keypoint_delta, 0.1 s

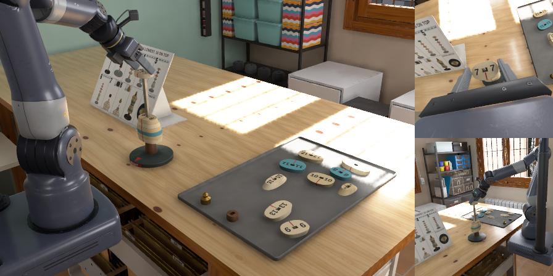R -197 351 1231, 46 75 47, 72 0 -70, 62. Base. Camera 647, -1 43 90, 100 3 0

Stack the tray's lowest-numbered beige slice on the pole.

R500505500503500496496500502 B500500500
